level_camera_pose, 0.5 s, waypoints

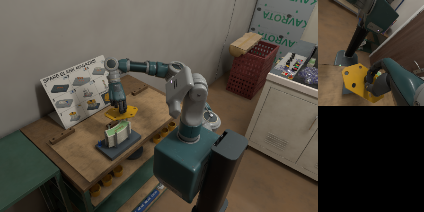R -151 743 923, 0 100 1, 35 1 -94, 22, tips 16 28 124, 24 65 125, 7 65 125, -10 42 56, -22 42 51. Base. Camera 936, 3 61 79, 100 -5 0
R462686481500600501535501406022t500500500i500500500m500500500r500500500l500500500 B500500500

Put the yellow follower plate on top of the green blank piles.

R459687465501600501576500435008t501514496i499493498m500492497r500500501 B500499500
